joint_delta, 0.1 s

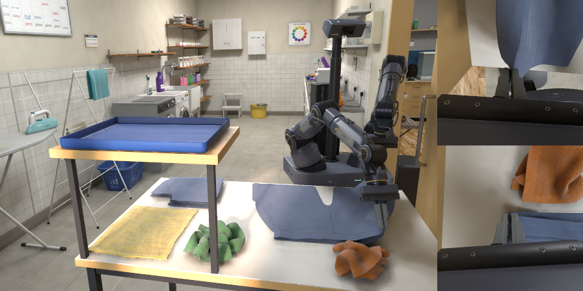R joints -14 64 -13 46 -18 45 27, 762 -134 874, 50 -2 -87, -17 -98 -8, 4. L joints -54 24 -27 109 -8 59 17, 369 56 935, 0 0 -100, -28 -96 0, 3. Torso joints 442. Base. Camera 1712 -688 1415, -96 5 -27, 6 100 -3

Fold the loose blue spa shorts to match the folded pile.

R515481520508514500479497 L475495509476504536526497 B500500500
